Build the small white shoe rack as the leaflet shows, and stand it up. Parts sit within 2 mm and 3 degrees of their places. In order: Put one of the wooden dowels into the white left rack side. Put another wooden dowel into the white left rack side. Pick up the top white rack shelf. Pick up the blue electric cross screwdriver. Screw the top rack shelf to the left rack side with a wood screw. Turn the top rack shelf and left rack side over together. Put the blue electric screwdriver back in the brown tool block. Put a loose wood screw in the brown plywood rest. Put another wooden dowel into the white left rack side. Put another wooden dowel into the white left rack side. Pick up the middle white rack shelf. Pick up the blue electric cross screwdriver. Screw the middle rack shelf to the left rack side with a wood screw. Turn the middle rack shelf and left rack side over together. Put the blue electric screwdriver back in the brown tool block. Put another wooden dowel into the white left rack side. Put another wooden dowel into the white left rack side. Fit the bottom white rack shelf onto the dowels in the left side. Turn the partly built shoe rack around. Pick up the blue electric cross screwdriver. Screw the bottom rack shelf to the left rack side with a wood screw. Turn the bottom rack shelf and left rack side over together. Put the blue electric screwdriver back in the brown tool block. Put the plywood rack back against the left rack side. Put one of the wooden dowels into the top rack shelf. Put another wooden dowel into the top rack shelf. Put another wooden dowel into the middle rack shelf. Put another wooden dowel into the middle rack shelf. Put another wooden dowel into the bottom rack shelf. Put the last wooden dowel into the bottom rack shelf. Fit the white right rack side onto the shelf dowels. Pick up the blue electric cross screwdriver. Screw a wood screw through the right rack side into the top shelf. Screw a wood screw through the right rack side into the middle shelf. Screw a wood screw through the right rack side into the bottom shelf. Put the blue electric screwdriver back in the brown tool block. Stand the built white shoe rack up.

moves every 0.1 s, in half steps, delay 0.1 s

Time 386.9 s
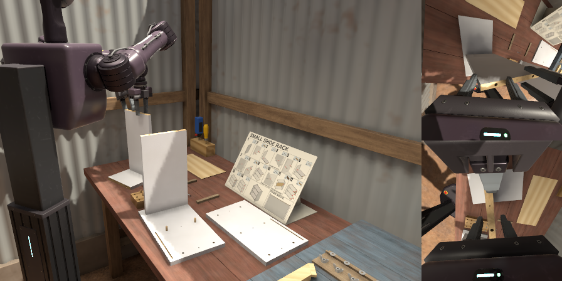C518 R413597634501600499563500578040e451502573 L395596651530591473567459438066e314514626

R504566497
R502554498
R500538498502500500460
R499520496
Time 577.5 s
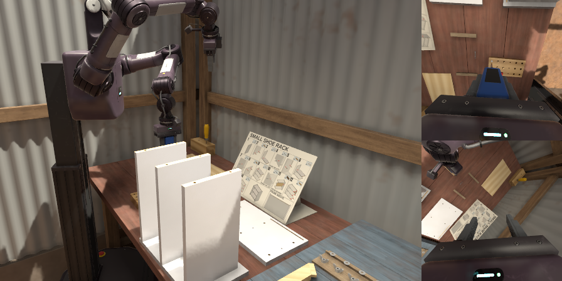C518 R500532592504591540509459591066e436482513 L453627579501600500415501447042e451525645

L496522503
L496510503
hold
hold
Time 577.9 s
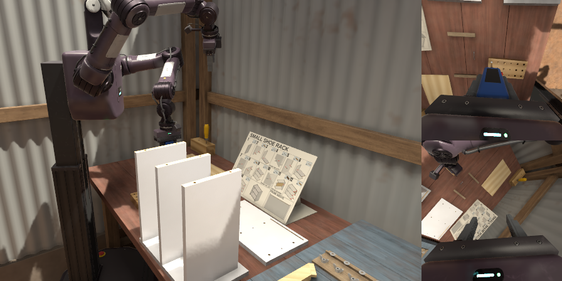C518 R499532592504591540509459591066e435482513 L452630579501600500415501447042e452527645

hold
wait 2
L499498504
L499498506
hold
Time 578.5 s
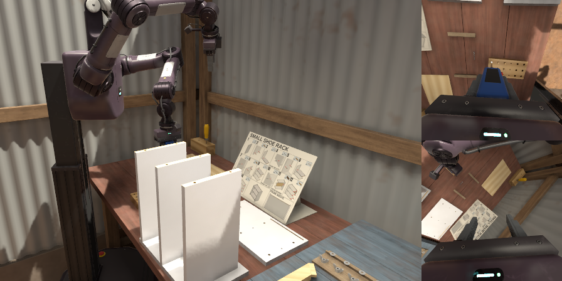C518 R499532592504591540509459591066e436482513 L453630580501600500415501447042e452527645

hold
hold
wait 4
L498498502
L498510500500500502500
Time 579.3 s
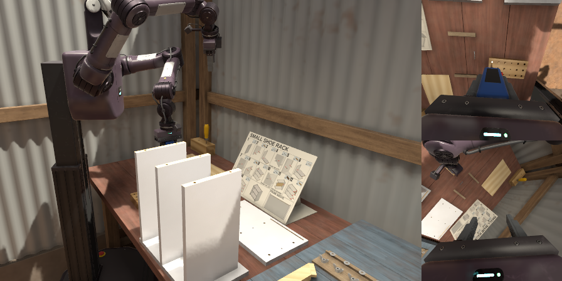C518 R499532592504591540509459591066e436482513 L453630580501600500415501447042e452527645

L498520498
L498520498
L498516500
L496512503
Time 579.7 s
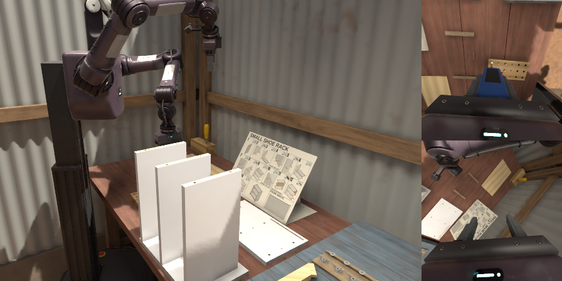C518 R499532592504591540509459591066e436482513 L453635579500600500415500447042e452529644

L496510503
L498508502
L498506502
hold
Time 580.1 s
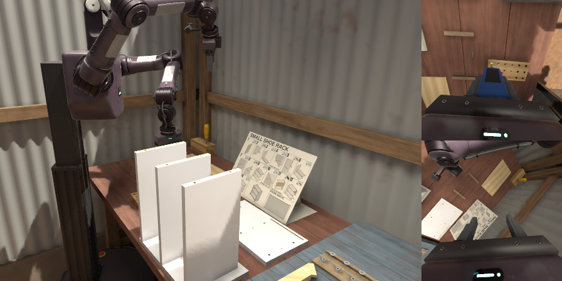C518 R499532592504591540509459591066e436482513 L453636579500600500415500447042e452531644

hold
hold
hold
hold
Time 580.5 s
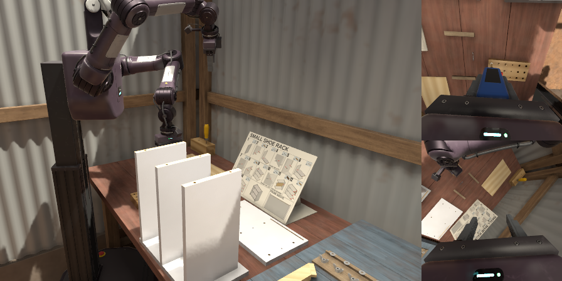C518 R499532592504591540509459591066e436482513 L453636579500600500415500447042e452531644

L498486502
L496466503
L498452502
L496452503
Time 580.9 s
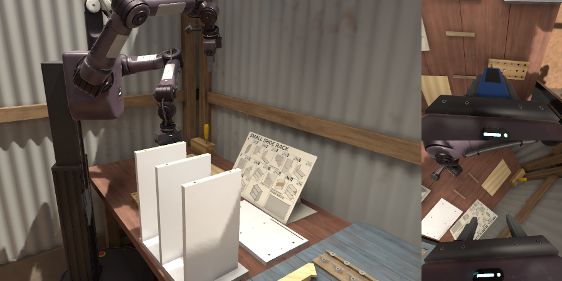C518 R500532592504591540509459591066e436482513 L453630579500600500415500447042e452527645

L498460500
L496470501
L498482502
hold
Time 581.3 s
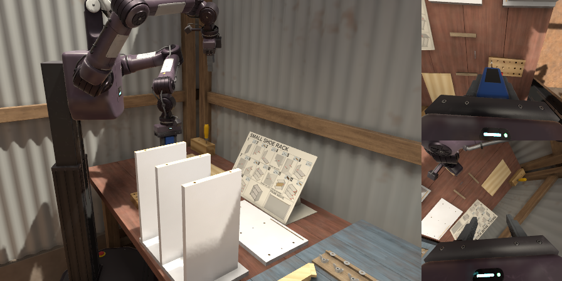C518 R499532592504591540509459591066e435482513 L453624579500600500415500447042e451524646

hold
hold
L494476533
L491454570
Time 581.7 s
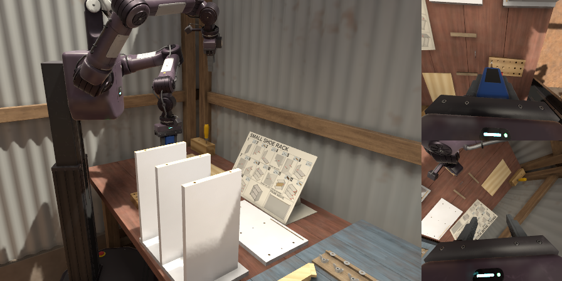C518 R500532591504591540509459591066e436482513 L453623582500600500415500447042e451523649

L488446601
L482448620
L481448628e449464624
L481446626e432460620
